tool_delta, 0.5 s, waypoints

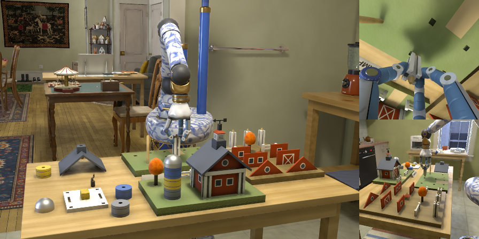R 8 393 1474, 1 100 0, 92 -1 40, 10, tips 0 -27 145, 5 4 145, -5 3 145. Base. Camera 488, 0 21 98, 100 -2 0

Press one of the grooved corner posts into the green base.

R496494504500499499509t500523490i474484477m526485478
